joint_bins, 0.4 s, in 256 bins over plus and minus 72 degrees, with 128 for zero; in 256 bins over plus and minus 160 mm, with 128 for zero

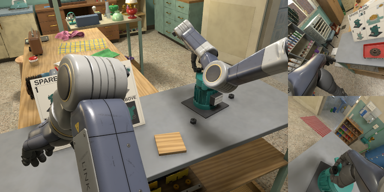R joints 15 59 38 50 -68 -93 75, 485 -571 183, 1 0 -100, -55 -84 -1, 15, tips 15 26 124, 15 69 126, 6 45 63, -10 42 56, -22 41 51. L joints 50 66 -56 107 47 -99 35, 513 240 329, 0 0 -100, -100 -3 0, 96, tips 15 12 123, 21 -106 124, 4 -106 125, -13 -107 122, -28 -104 102. Torso joints 662. Base. Camera 224 432 667, 42 -73 -53, -88 -47 -4

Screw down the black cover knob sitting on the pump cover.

124 108 133 170 174 154 32 46 128 128 128 128 128 128 128 128 128 128 128 128 128 128 128 128 128 128 128 128 128 128 255 128 128 128 128 128 128 128 128 128 128 128 128 128 128 128 127 128 128 128
